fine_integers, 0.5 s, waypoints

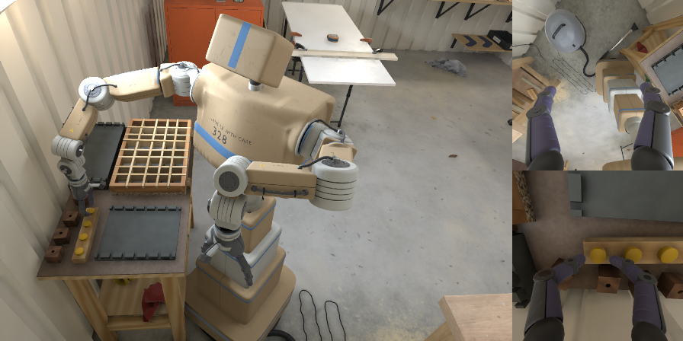R 408 -454 58, 0 0 -100, 77 64 0, 36, tips 0 -27 146, 0 26 146. L 403 211 336, 0 0 -100, 0 -100 0, 126, tips 0 75 146, 0 -74 147. Base. Camera 779 495 1137, -62 -37 -69, -58 81 8
40769,-45441,5829,-13334,-28424,-30,3641,0,-2686,14576,0,2615,14640,40344,21101,33564,-31415,6,27,12610,0,7455,14602,0,-7401,14657,0,0,0

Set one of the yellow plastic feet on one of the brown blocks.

40795,-45380,4597,-13339,-28443,-27,2185,0,-1915,14572,0,1821,14638,40370,21095,33554,-31425,5,33,12610,0,7455,14602,0,-7401,14657,-1,-2,-1
